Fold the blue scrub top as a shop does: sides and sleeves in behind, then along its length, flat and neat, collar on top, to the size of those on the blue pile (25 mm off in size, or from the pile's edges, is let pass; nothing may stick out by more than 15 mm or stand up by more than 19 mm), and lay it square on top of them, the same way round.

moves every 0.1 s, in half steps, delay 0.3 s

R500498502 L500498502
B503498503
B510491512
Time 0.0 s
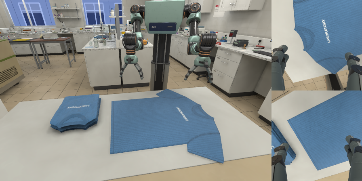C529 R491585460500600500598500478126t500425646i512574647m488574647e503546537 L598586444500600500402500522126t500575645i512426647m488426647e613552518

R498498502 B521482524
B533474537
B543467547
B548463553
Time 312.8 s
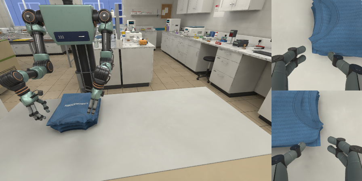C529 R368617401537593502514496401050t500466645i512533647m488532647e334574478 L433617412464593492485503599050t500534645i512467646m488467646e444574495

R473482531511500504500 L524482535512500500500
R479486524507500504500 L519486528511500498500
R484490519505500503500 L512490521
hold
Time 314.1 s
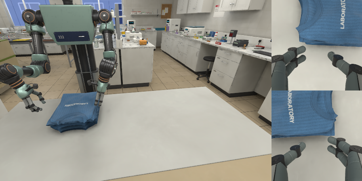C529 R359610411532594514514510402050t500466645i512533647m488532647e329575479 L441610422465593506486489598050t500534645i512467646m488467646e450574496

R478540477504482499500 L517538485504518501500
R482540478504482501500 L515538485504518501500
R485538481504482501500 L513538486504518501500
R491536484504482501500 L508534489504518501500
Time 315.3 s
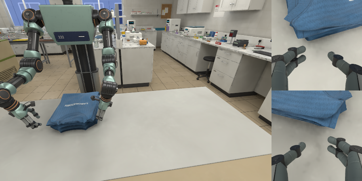C529 R353631401523591534548520414050t500466645i512533647m488532647e330565460 L445631415468591526522480596050t500534645i512467646m488467646e452566479

R507500505 L494500501
R511498506 L491498502
R513498507 L489498504
R517496507 L485496503
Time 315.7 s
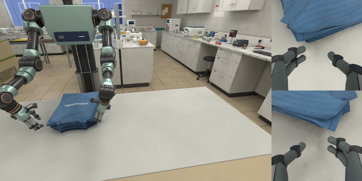C529 R354634401521591536553521418050t500466645i512533647m488532647e332562457 L444633415470590530528479594050t500534645i512467646m488467646e451563475

R517496507 L485496501
R519496508 L485498501
R519498508 L485498503
R515496507 L485496503
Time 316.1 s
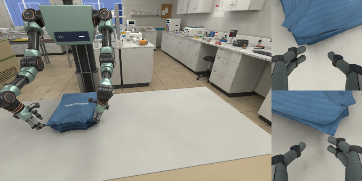C529 R357634402521591536553520418050t500466645i512533647m488532647e334562458 L441633415470591530528479594050t500534645i512467646m488467646e450563475

R511496506 L489496502
R507496505 L493498503
hold
hold
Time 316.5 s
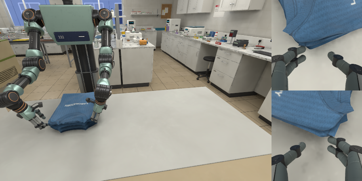C529 R361633403521591536553521418050t500466645i512533647m488532647e336563458 L439633415470591530528479594050t500534645i512467646m488467646e448563475

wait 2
R496498501 L505496503
R490496500 L509496504
R484496501 L515496505
R480494500 L519494506
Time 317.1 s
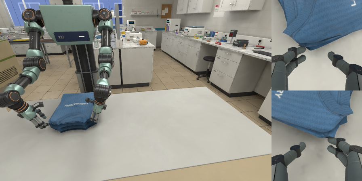C529 R361633403521591536553521418050t500466645i512533647m488532647e336563459 L438633415470591530528479594050t500534645i512467646m488467646e447563475

R478496500 L522494504
R478494500 L521494506
R482494500 L517496505
R485496501 L513496505
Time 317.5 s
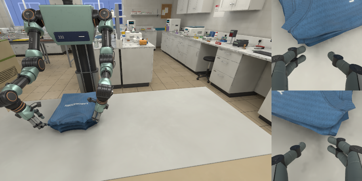C529 R358633402521591536553521418050t500466645i512533647m488532647e335563459 L442632415470591530528479594050t500534645i512467646m488467646e449564476

L507498504
R498498502
L500498502
hold
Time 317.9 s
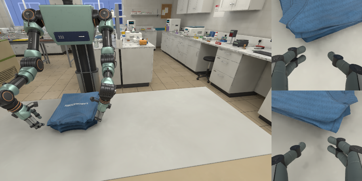C529 R355632402521591536553520418050t500466645i512533647m488532647e332563459 L445632416470591530528479594050t500534645i512467646m488467646e451564476

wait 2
R500488502498504500500t500495500i500505500m500506500 L500488502498498500500t500505500i500495500m500495500
R500478502498508500500 L500478502496494501500
R501464504496512499500 L497464504494488501500
R505456507495516497500m500502500 L495456505494482501500
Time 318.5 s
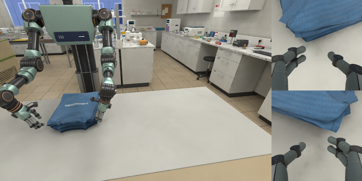C529 R355632402521591536553520418050t500466645i512533647m488533647e332563459 L445632416470591530528479594050t500534645i512467646m488467646e451564476

R509450508493520496500 L491450504492478500500
R515450509491522496500 L487450504492478500500
R521452508491522496500 L484454501492478500500
R525456509493522496500 L478458500491478502500
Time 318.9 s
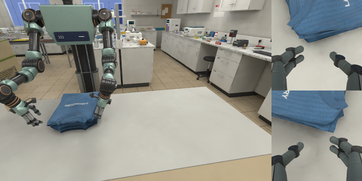C529 R355625402525592531545517412059t500461645i512537647m488538647e331566462 L444625415467592523519483597059t500539645i512463646m488463646e452567480

R529462508493522496500 L474464499491478502500
R535466509493522496500 L470466498492478500500
R539472510493522496500 L466470497492478500500
R537476509493520496500 L465476499492482500500
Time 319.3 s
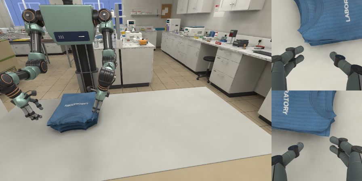C529 R360616403531593521531510406059t500461645i512537647m488538647e330570469 L440616415464592511503489599059t500539645i512463646m488463646e451570486

R531484508495516497500 L472484498494486501500
R523488507496510499500 L480490498496490501500
R511494504498504500500 L490496500498494502500
L496498501
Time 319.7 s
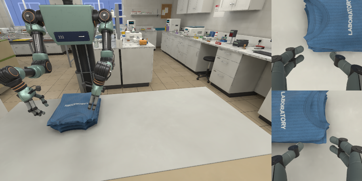C529 R367611404536593510517504402059t500461645i512537647m488538647e334573475 L434611414463593501489495599059t500539645i512463646m488463646e446573491

hold
hold
hold
hold
hold
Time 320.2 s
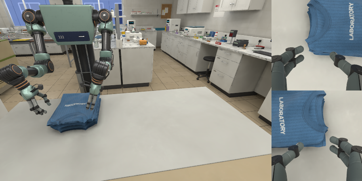C529 R370610405536593508514503401059t500461645i512537647m488538647e337573477 L432610414462593498485496599059t500539645i512463646m488463646e443573492

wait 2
B497500500
B488500500
L500498502 B475500500
B461500500
B449500500
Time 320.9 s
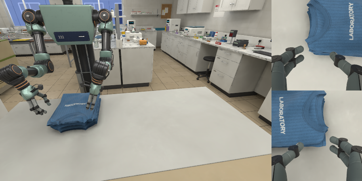C529 R370610405536593508514503401059t500461645i512537647m488538647e337573477 L432610414462593498486496599059t500539645i512463646m488463646e443573492

B440500500
B435500501
B432500501
B434500500
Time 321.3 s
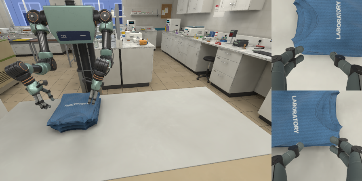C529 R367610422536593508514503401059t500461645i512537647m488538647e335573491 L429610430462593498486496599059t500539645i512463646m488463646e441573506

B439500500
B447500500
B456500500
B468500500
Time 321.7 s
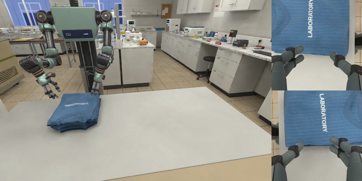C529 R363610449536593508514503401059t500461645i512537647m488538647e331573518 L426610458462593498486496599059t500539645i512463646m488463646e438573533

B482499500
hold
R501502496
hold
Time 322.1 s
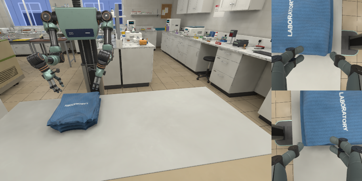C529 R361609466536593508514503401059t500461645i512537647m488538647e328573536 L423610475462593497485497599059t500539645i512463646m488463646e435573551

hold
hold
hold
hold
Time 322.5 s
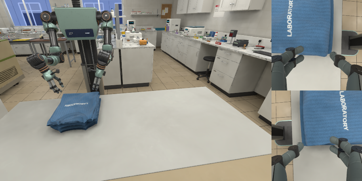C529 R361610464536593509514504401059t500461645i512537647m488538647e328573537 L423611473462593498485496599059t500539645i512463646m488463646e435573552

hold
hold
hold
R500498508496500499500 L498498508496500499500
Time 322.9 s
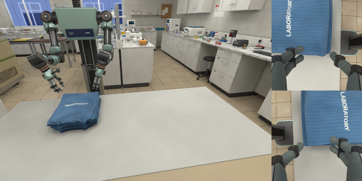C529 R361610466536593508514503401059t500461645i512537647m488538647e328573538 L423610475462593498485496599059t500539645i512463646m488463646e434573553

R501498515492500498500 L495498515492500500500
R504498523487500495500 L489498522485500501500
R504500529483498495500 L489500526482502500500
R506504534477498493500 L486504530478502500500
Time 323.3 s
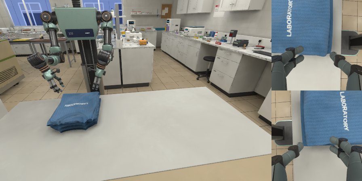C529 R361610466537593507514502401059t500461645i512537647m488538647e328573538 L423610475462593497485498599059t500539645i512463646m488463646e434573553

R507508534473498491500 L486508532473502501500
R507510534471498490500 L484510531469502500500
R506512532471498490500 L486512528469502500500
R505516527471498490500 L487514524469502500500
